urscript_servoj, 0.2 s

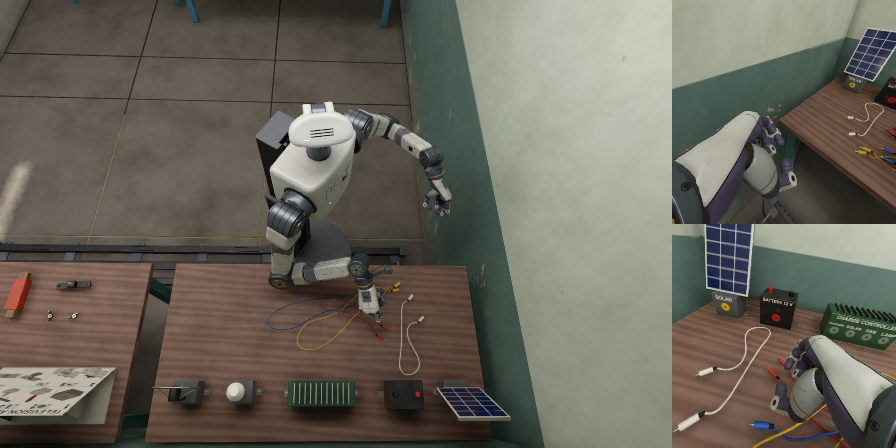R joints -1 17 -21 129 -27 -92 91, 481 -232 86, 48 13 -87, 43 -90 10, 11, tips 18 28 106, 18 65 108, 6 44 74, -10 40 66, -21 39 60. L joints 3 45 -3 130 57 -67 49, 464 196 178, 2 -62 -78, -100 -4 0, 11, tips 17 -29 106, 18 -65 108, 6 -43 74, -10 -40 66, -22 -39 60. Torso joints 722. Base. Camera 440 -594 1518, -19 37 -91, 85 52 4
servoj([-0.0211, 0.2920, -0.3724, 2.2429, -0.4783, -1.6067, 1.5957]) # right
rq_move(225) # right
set_thumb([0.018, 0.028, 0.106]) # right
set_index([0.018, 0.065, 0.108]) # right
set_middle([0.006, 0.044, 0.074]) # right
set_ring([-0.010, 0.040, 0.066]) # right
set_little([-0.021, 0.039, 0.060]) # right
servoj([0.0511, 0.7930, -0.0441, 2.2664, 1.0017, -1.1637, 0.8469]) # left
rq_move(226) # left
set_thumb([0.017, -0.029, 0.106]) # left
set_index([0.018, -0.065, 0.108]) # left
set_middle([0.006, -0.043, 0.074]) # left
set_ring([-0.010, -0.040, 0.066]) # left
set_little([-0.022, -0.039, 0.060]) # left
set_torso([0.722])
set_base([0.000, 0.000, 0.0000])

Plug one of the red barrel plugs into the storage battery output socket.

servoj([-0.0250, 0.2936, -0.3717, 2.2474, -0.4803, -1.6068, 1.5972]) # right
set_thumb([0.018, 0.028, 0.107]) # right
set_middle([0.007, 0.044, 0.074]) # right
set_little([-0.021, 0.040, 0.059]) # right
servoj([0.0461, 0.7929, -0.0408, 2.2748, 0.9973, -1.1634, 0.8516]) # left
set_thumb([0.017, -0.028, 0.106]) # left
set_index([0.017, -0.066, 0.108]) # left
set_middle([0.006, -0.044, 0.074]) # left
set_little([-0.021, -0.039, 0.060]) # left
set_base([0.033, 0.020, -0.0711])
